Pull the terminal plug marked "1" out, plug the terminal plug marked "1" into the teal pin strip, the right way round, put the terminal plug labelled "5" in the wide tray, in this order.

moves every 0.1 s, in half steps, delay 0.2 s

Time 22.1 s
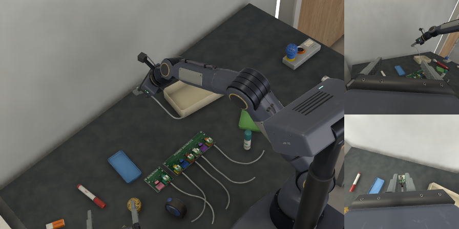C552 R439825529438573528541500591019e528753462 L430804405483509598598494518110e487737340

hold
hold
hold
hold
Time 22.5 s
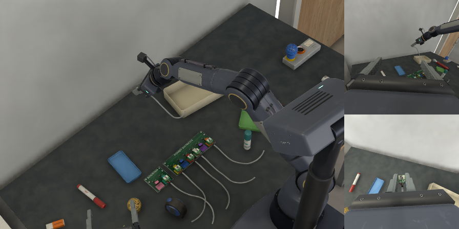C552 R439826529438573528541500591019e528753462 L430804406483509598598494518110e486737340

hold
hold
hold
hold
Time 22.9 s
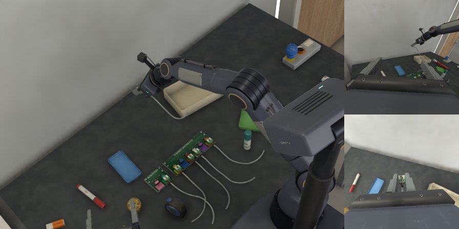C552 R439826530438573528541500591019e528753462 L430804406483509598598494518110e486737340

hold
hold
hold
hold
